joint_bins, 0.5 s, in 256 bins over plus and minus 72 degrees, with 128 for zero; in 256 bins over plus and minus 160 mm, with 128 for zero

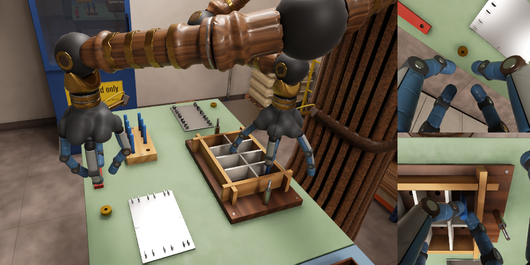R joints 8 53 -101 109 51 -93 59, 367 162 956, 0 0 -100, 70 71 0, 5, tips 0 -12 178, 115 0 177, 0 12 178, -116 0 177. L joints 19 73 -93 56 77 -79 31, 842 126 1007, -1 0 -100, -99 13 1, 41, tips 0 30 179, 31 0 179, 0 -30 179, -31 0 179. Torso joints 543. Base. Camera 829 722 1475, -32 -78 -53, -94 35 5

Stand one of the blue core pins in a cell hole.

129 127 127 127 127 129 127 0 128 104 145 128 128 128 129 163 158 128 128 128 128 128 128 128 128 128 128 54 128 128 128 128 128 128 128 128 128 128 128 128 128 128 128 128
